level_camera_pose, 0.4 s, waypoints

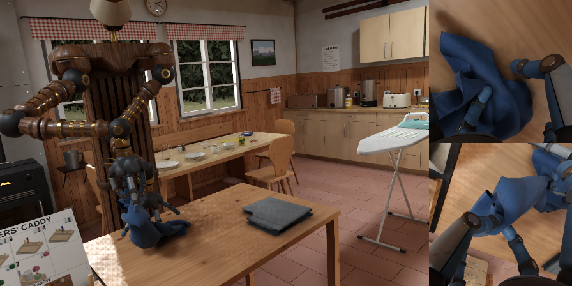R -375 425 1167, 0 100 0, 91 0 41, 3, tips 0 -7 177, 115 0 177, -1 16 178, -116 0 177. L -362 652 1386, 0 100 0, -63 0 78, 50, tips 0 35 179, 146 0 158, 1 -35 179, -146 0 158. Base. Camera 1481, -2 20 98, 100 10 0
R406606542500600500591500541003t500500500i500500500m500500500r500500500 L409663596500600500437500578050t500500500i500500500m500500500r500500500 B500500500

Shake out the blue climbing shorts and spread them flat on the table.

R406606542499600500591501541000t500528478i501500500m501458466 L409666597501600500437501578050t500499500i500500501m499500500r501500501
